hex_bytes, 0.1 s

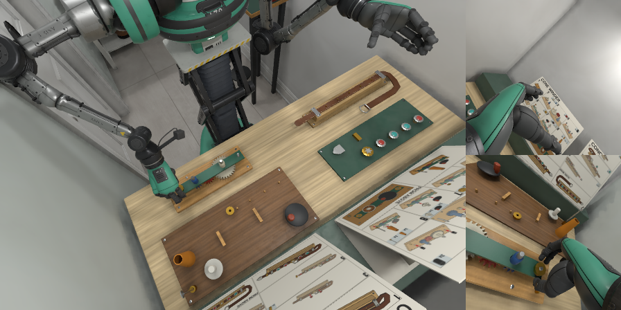R -251 713 211, 0 100 2, 39 2 -92, 36, tips 15 21 124, 23 72 125, 7 72 125, -9 40 66, -21 39 60. L 334 379 430, -10 5 -99, -99 2 10, 96, tips 15 12 123, 21 -106 124, 4 -106 125, -13 -107 122, -28 -104 102. Base. Camera 770, -9 91 41, 100 9 0

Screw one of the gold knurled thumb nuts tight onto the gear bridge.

810809803800800800A0A800800800800800800800800800800800800800800800800800800800800800000800800800800800800800800800800800800800800800800800800
